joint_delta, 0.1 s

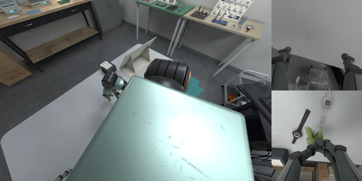R joints -10 16 128 14 -97 -80, 418 -279 163, 34 0 -94, 0 100 0, 0, tips 0 -1 145, 12 6 145, -12 8 148. L joints -8 13 124 14 -115 98, 353 275 134, 0 0 -100, 0 -100 0, 126, tips 0 75 145, 12 -74 147, -12 -74 147. Torso joints 777. Base. Head -65 59. Camera 81 -62 773, 22 -47 -86, -90 -43 0

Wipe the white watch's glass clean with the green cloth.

R498501498501504500500t500531477i500479488m500470482 L499498498497503498500 T509 B500500500
